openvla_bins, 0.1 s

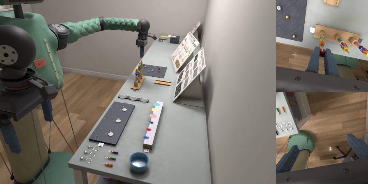R -259 96 495, -5 87 49, -23 46 -86, 110. L 28 -266 1455, -4 87 49, -24 47 -85, 12. Base. Camera 1526, 4 -87 -48

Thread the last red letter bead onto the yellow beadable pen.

128 128 128 128 128 128 255 128 129 129 127 127 128 19 128 128 128
